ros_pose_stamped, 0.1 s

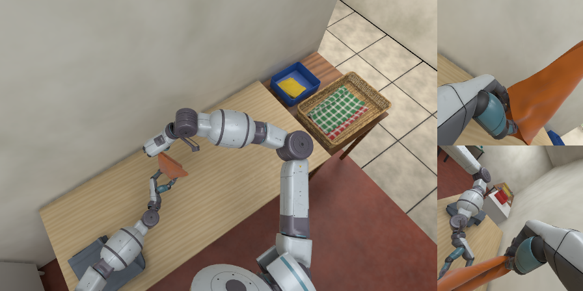R 772 -45 458, 39 10 -92, 7 99 14, 0, tips 20 49 154, 31 62 155, 6 59 153. L 765 -54 164, 13 -98 -18, -99 -13 0, 31, tips 22 -32 153, 30 -84 155, 6 -83 154. Base. Camera 203 -25 1500, 38 -22 -90, -57 -82 -4
right_pose: {position: {x: 0.7724, y: -0.0447, z: 0.4583}, orientation: {x: 0.048, y: 0.978, z: 0.063, w: 0.194}}
right_gripper: {position: 0.0000}
right_thumb: {thumb_x: 0.0197, thumb_y: 0.0489, thumb_z: 0.1538}
right_index: {index_x: 0.0308, index_y: 0.0622, index_z: 0.1548}
right_middle: {middle_x: 0.0063, middle_y: 0.0589, middle_z: 0.1529}
left_pose: {position: {x: 0.7648, y: -0.0535, z: 0.1639}, orientation: {x: 0.578, y: -0.504, z: 0.483, w: 0.423}}
left_gripper: {position: 0.0308}
left_thumb: {thumb_x: 0.0215, thumb_y: -0.0325, thumb_z: 0.1533}
left_index: {index_x: 0.0300, index_y: -0.0839, index_z: 0.1547}
left_middle: {middle_x: 0.0061, middle_y: -0.0834, middle_z: 0.1540}
base: {forward: 0.0000, left: 0.0000, turn_left: 0.000}

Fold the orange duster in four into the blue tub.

right_pose: {position: {x: 0.7725, y: -0.0447, z: 0.4603}, orientation: {x: 0.047, y: 0.978, z: 0.063, w: 0.194}}
right_gripper: {position: 0.0005}
right_thumb: {thumb_x: 0.0258, thumb_y: 0.0878, thumb_z: 0.1353}
right_index: {index_x: 0.0278, index_y: 0.0360, index_z: 0.1416}
right_middle: {middle_x: 0.0075, middle_y: 0.0489, middle_z: 0.1473}
left_pose: {position: {x: 0.7652, y: -0.0526, z: 0.1655}, orientation: {x: 0.565, y: -0.515, z: 0.478, w: 0.432}}
left_gripper: {position: 0.0377}
left_thumb: {thumb_x: 0.0215, thumb_y: -0.0285, thumb_z: 0.1533}
left_index: {index_x: 0.0300, index_y: -0.0879, index_z: 0.1547}
left_middle: {middle_x: 0.0061, middle_y: -0.0879, middle_z: 0.1550}
base: {forward: 0.0000, left: 0.0001, turn_left: 0.000}
